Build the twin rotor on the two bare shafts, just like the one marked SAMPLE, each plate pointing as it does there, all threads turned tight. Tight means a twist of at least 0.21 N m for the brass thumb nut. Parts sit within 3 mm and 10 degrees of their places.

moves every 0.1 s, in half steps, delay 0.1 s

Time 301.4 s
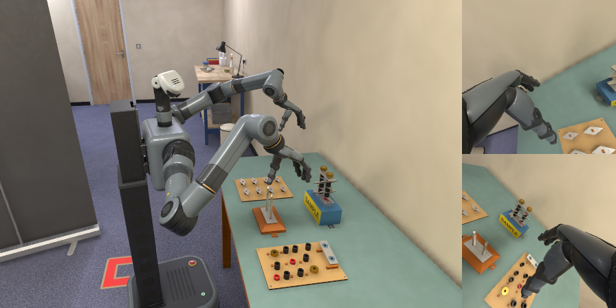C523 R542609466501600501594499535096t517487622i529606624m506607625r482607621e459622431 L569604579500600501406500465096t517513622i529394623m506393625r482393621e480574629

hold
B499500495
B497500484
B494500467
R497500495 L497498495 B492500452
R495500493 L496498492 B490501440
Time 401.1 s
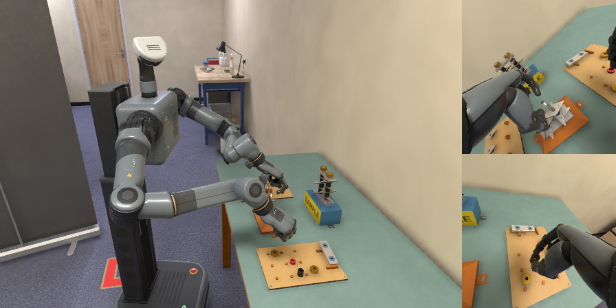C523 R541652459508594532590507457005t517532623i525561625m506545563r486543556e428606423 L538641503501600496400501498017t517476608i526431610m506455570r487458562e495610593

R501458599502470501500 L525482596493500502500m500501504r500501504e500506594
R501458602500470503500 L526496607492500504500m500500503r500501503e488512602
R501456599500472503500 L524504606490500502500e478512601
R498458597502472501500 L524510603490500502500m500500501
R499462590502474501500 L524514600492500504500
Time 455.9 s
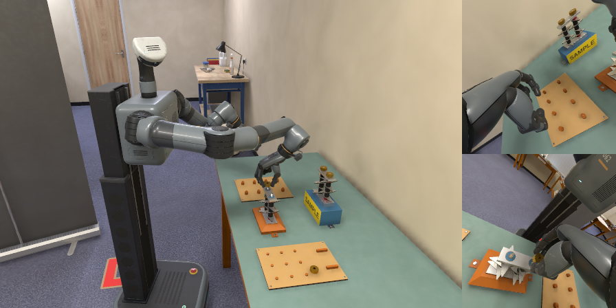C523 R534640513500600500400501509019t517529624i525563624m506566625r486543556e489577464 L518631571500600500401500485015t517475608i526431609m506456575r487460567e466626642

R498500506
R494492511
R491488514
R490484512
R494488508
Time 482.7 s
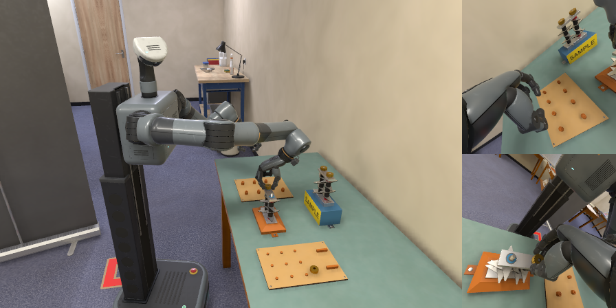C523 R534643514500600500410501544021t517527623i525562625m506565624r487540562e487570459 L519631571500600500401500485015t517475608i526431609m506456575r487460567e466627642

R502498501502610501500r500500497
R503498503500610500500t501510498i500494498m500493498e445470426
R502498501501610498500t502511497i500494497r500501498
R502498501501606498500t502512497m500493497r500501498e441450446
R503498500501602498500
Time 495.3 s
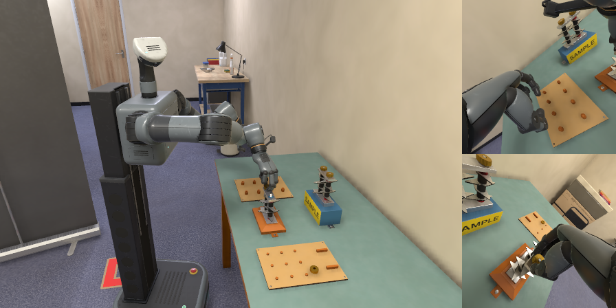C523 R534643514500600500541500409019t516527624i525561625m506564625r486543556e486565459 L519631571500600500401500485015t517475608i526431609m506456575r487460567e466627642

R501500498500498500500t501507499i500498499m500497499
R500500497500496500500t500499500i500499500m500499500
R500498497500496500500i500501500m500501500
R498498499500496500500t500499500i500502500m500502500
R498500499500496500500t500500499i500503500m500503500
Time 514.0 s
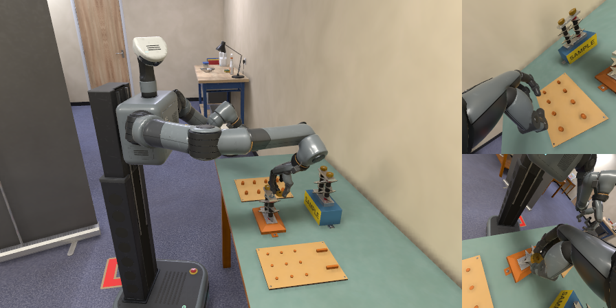C523 R541634489500600500424500566020t517528623i525565624m506564625r487542556e480571448 L519631571500600500401500485015t517475608i526431609m506456575r487460567e466627642

R486502530500462500500e516494524
R487502528500462500500e516496524
R487504528500462500500
R486506530500462500500
R486506530500464500500
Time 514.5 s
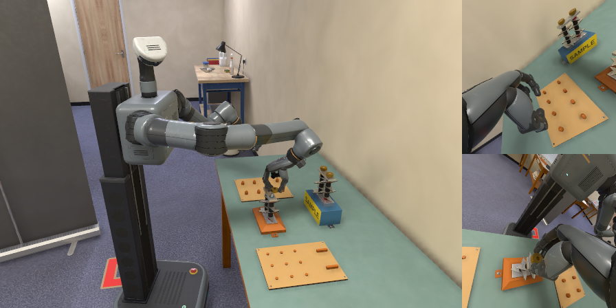C523 R537635496500600500406500534020t517528623i525565624m506564625r487542556e484570454 L518631571500600500401500485015t517475608i526431609m506456575r487460567e466627642

R487506528500464500500
R488504524499468502500
R490504518500476500500
R495502509500486500500
hold
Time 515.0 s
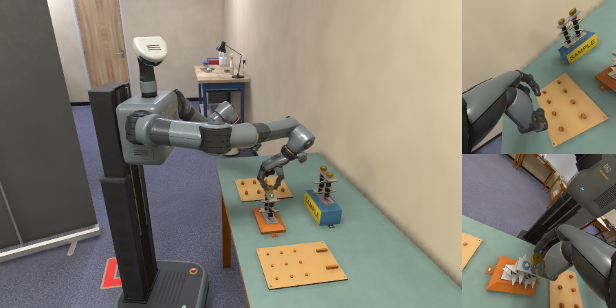C523 R535636502500600500400500509020t517528623i525565624m506564625r487542556e487571458 L518631571500600500401500485015t517475608i526431609m506456575r487460567e466627642

R500500500
hold
R501500498
R508506494
R512514489e504502508
R509520492
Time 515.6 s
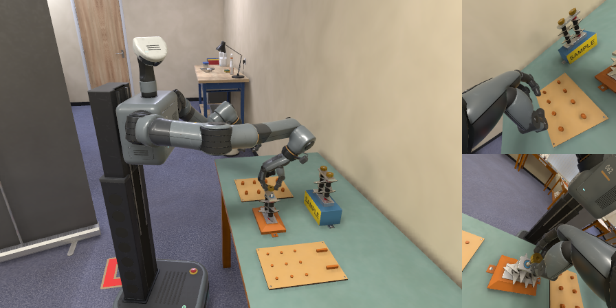C523 R536638501500600500400500509020t516528623i525565624m506564625r487542556e487572459 L518631571500600500401500485015t517475608i526431609m506456575r487460567e466627642

R504518498
hold
hold
hold
hold
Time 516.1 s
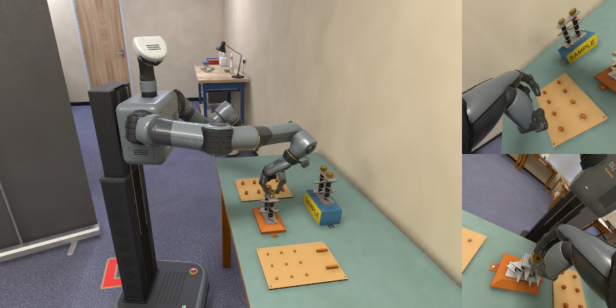C523 R537640500500600500400500509020t517528623i525565624m506564625r487542556e488573460 L518631571500600500401500485015t517475608i526431609m506456575r487460567e465626642

R500508500
R500514500
hold
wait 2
Lt500503503i500496505m500500504
Lt499512511i501485513m500495522
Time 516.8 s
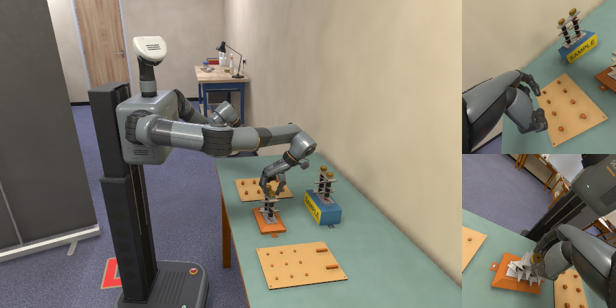C523 R537642500500600500400500509020t516528623i525565624m506564624r487542556e488574460 L518631571500600500401500485015t517475608i526431610m506456575r487460567e465626642

Lt500524516i502471515m500472543
Lt500528512i502471509m500448543
Lt501526503i502479501m500447527
Lt500515498i501491498m500462508
Lt500508498m500482500
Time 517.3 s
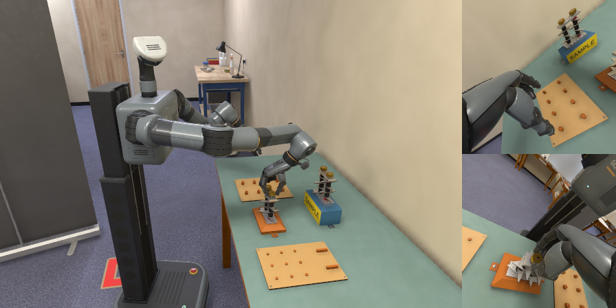C523 R537642500500600500400500509020t516528623i525565624m506564624r487542556e488574460 L518631571500600500401500485091t517508623i529396624m506405625r487460567e465626642

Lm500492499
hold
R500502500501516498500 Lt500490502i500504501m500504500
R500502500501556498500 Lt500489502i499510501m500511500
R501500498500588500500e474492453 Lt500489501i499510500m500512500
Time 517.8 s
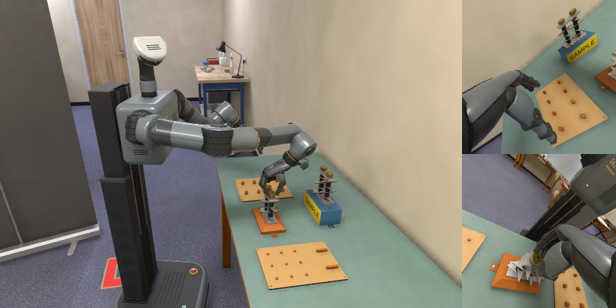C523 R537642500500600500402500519020t517528623i525565624m506564624r487542556e486574457 L518631571500600500401500485094t517508623i529399625m506396625r487460567e465626642

R501500498500598500500 Lt500489500i499508499m500512500
R503500500500600500500 Lt500490500i499507499m500512500
R504498498500600500500e448482434 Lt500489500i499511500m500512500
R503498497500600500500 Lt500487500i499512500m500512500
R503500497501602498500e433464440 Lt500489500i499511500m500512500
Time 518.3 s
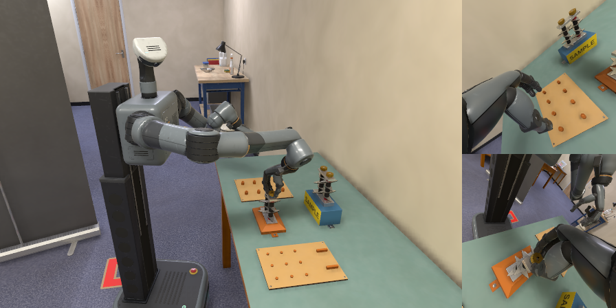C523 R537642501500600499457501590020t516528623i525565624m506564624r487542556e474570440 L518631571500600500401500485060t517491624i527415625m506415625r487460567e466627642

R501498496501600498500 Lt500490500i499510500m500510500
R501498496500594497500 Lt500498500i500505500m500505500
R502498494500588497500e451454475 Lt500498500i500504500m500503500
R503498497501572498500e466448490 Lt500501500m500501500
R503498497501558498500 Lt500496499i500504499m500503499r500500499
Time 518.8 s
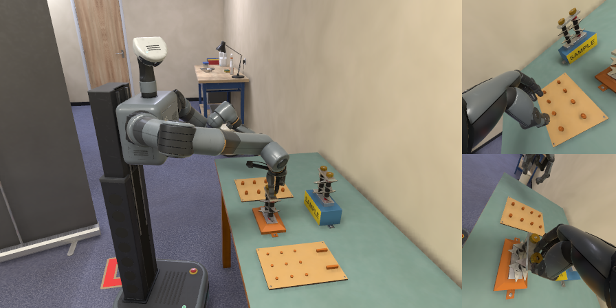C523 R537642500499600499542501591020t517529623i525566625m506564625r487542556e460558432 L518631571500600500401500485039t517482624i526426625m506427625r487460567e466627642

R503498497500552497500 Lt500498500i500501500m500501500r500501500
R501498496500550497500e487472503 Lt500496500i500502500m500502500r500500499
R498498496500550497500 Lt500499500i500499500m500499500r500500501
R498500496498552499500 Lm500499500
R501500496500554500500 Lt500501500
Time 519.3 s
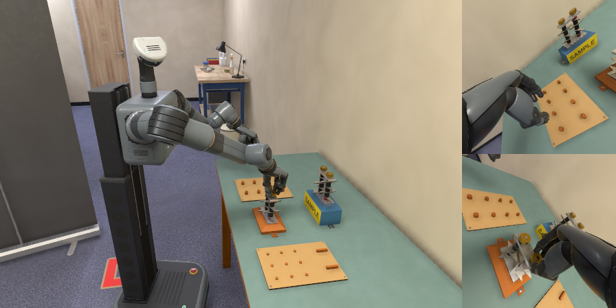C523 R536642500499600500579501561020t517529623i525566625m506564625r487542556e457555431 L518631571500600500401500485034t517478624i526428624m506428624r487460566e466627642

R501498496500562497500
R499500494500580497500
R498500499501596498500e536516517
R498500499500600500500
R500500500500600500500
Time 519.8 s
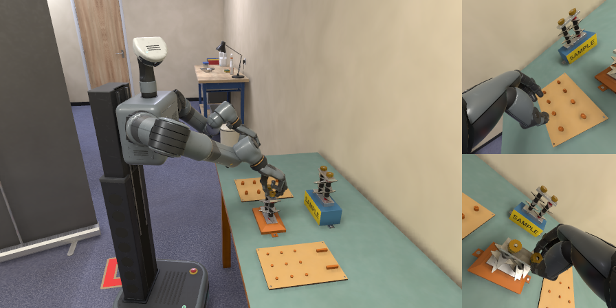C523 R536642500500600501600500492020t517528623i525566625m506564625r487542556e463560433 L518631571500600500401500485035t517479624i526428624m506427624r487460567e466626642

R497500500500600500500e568510553
R496500499500600500500
R496500499499600502500e563514562
R494500501499584502500
R497500500497544500500
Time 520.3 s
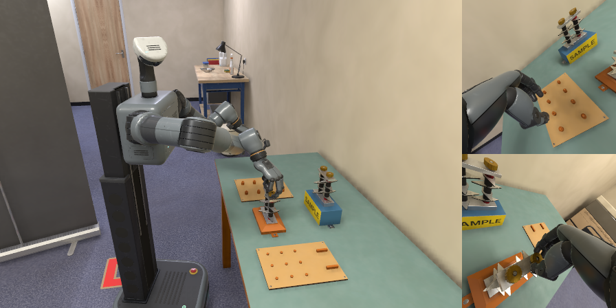C523 R536642500500600501553501415020t517528623i525566625m506564624r487542556e479564447 L519631571500600500401500485035t517479624i526428624m506427624r487460567e466627642

R498500499497514500500
R498500496
hold
hold
R500500497500496500500t502510497m500495498r500501500
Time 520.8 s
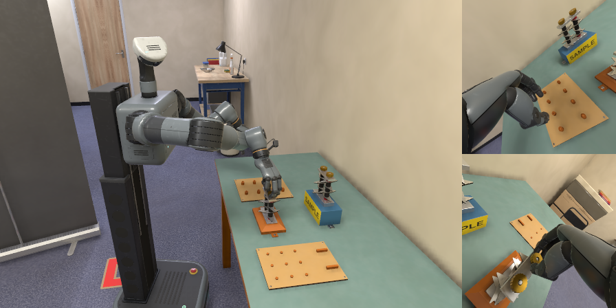C523 R536642500500600500541500409020t516528623i525565624m506563624r487542556e480565449 L518631571500600500401500485035t517479624i526428624m506427624r487460567e466627642

Rt501504499i500498499m500498499
R499500494502496501500t499500500i500501500m500501500r500499500
R498500496502494501500t499499500i500502500r500499500
R500500497500494500500t500499500i500503500m500503500
R500500500500488500500t500499500i500502500m500503500
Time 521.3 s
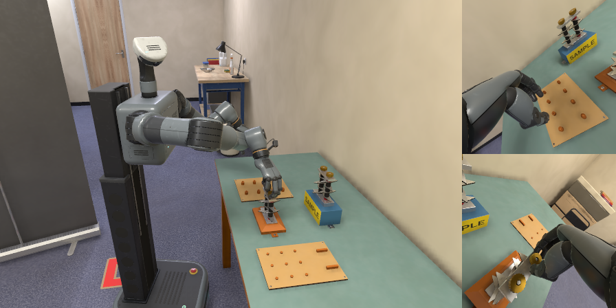C523 R535642500500600500544500410024t516525624i525567624m506564624r487541556e479565448 L518631571500600500401500485035t517479624i526428624m506427624r487460567e466627642

R503500500500452500500t500497500i500504500m500505500e476486475
R506500499500412500500
R503498500500394500500i500502500m500502500
R500500500500390500500e429486439
R502500501500388500500t501500500m500502500r500499504
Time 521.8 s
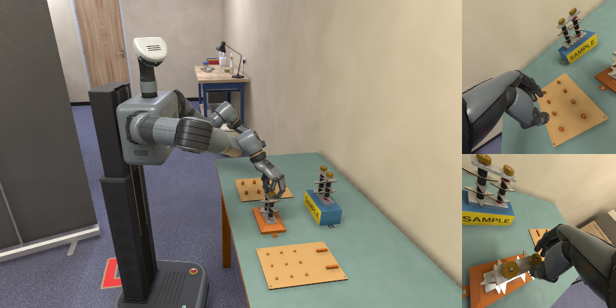C523 R536642500499600500590501456031t516522624i526571624m506569624r487541556e467561436 L518631571500600500401500485035t517479624i526428624m506427624r487460567e466627642

R502498504500390500500r500499505
R500498503501398498500r500498506e451480475
R500498503503406500500r500499506
R500496503503418500500r500500505e492458509
R502496501503438500500
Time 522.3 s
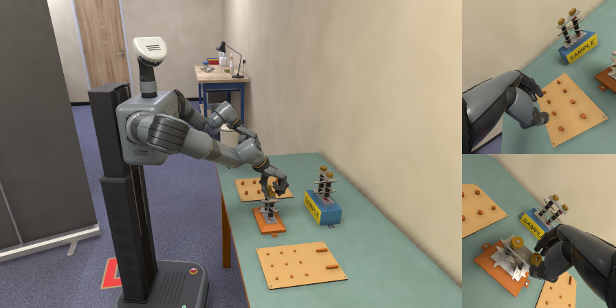C523 R536642501499600499588501547032t517522624i526571624m506571624r487539564e457554431 L518631571500600500401500485035t517479624i526428624m506427624r487460567e466627642

R502496501503450500500
R502498501500454500500e513478516
R500498500498454499500
R497502497499448502500
R496502499500440503500
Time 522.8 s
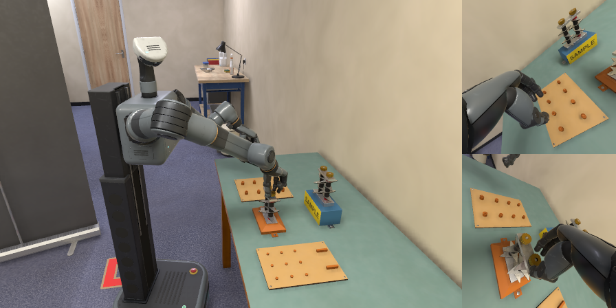C523 R537642501501600499556500583032t517522624i526571624m506571624r487540566e460552434 L518631571500600500401500485035t517479624i526428624m506427624r487460567e466627642

R496500502502438501500
R497500500500430500500r500500501
R498500499499410502500e549548525
R498502499500396503500
R498502499500390503500e571540559
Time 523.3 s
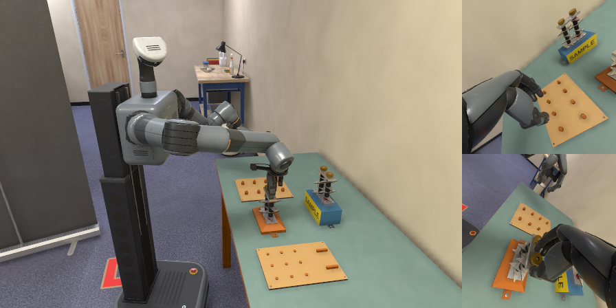C523 R536642500501600500488500599032t517522624i526571624m506571624r487540567e471565438 L518631571500600500401500485035t517479624i526428624m506427624r487460567e466627642

R497504497499390502500
R500500497498390499500e562522572
R498502496497392500500
R500500497497392500500e545508571
R500500497497408500500
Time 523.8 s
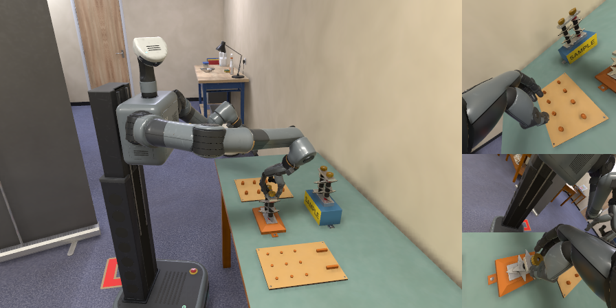C523 R536642500501600502409500541032t517522624i526571624m506571624r487540567e485571456 L518631571500600500401500485035t517479624i526428624m506427624r487460567e466627642

R500500497496450502500
hold
hold
R501500498498500499500
Rt500504500i500496500m500496500
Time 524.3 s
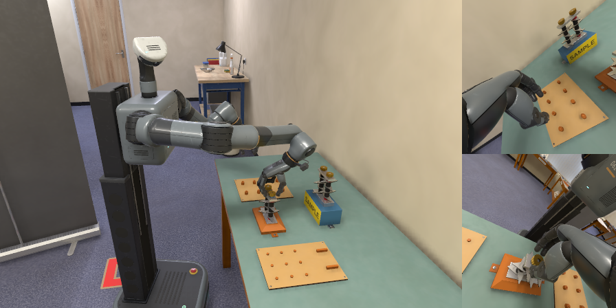C523 R536642499499600501400499510032t517522624i526571624m506571624r487540567e487572460 L518631571500600500401500485035t517479624i526428624m506427624r487460567e466627642

R500500500498502499500t500505500
R500500500498504499500i500496500m500495500
Rt500499500i500496500m500495500
R498500499i500496500m500495500
Ri500496500m500500501
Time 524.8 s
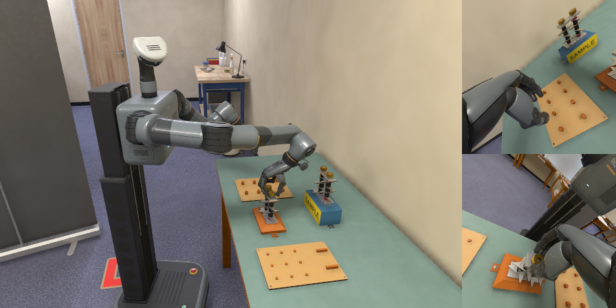C523 R536642499500600500401500511024t517525624i525565624m506565625r487540567e487571459 L518631571500600500401500485035t517479624i526428624m506427624r487460567e466627642

Ri500496500m500501500
Ri500496500
Ri500496500
Rt500504499i500499499m500497499r500500499
Rt500507499i500498499m500496499r500500497
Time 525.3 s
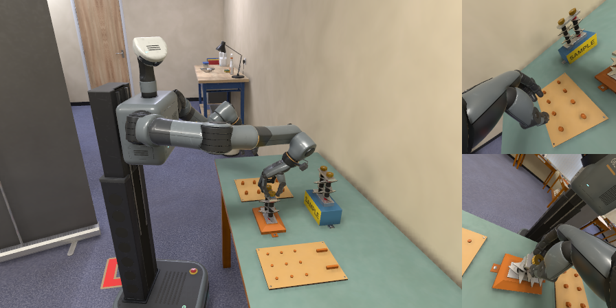C523 R536642499500600500401500511022t517525623i525561624m506565624r487540567e487571459 L518631571500600500401500485035t517479624i526428624m506427624r487460567e466627642

Rm500496499
R502500501500518500500t500507499i500497499m500496499r500500497
R499498502500560500500t500507499i500496499r500500497
R499498502500594500500t501508498m500495498r500500497e471492447
R499498502502608501500t501508498r500500497
R502498501501610498500t501509498i500496499m500494498r500500497e443478427
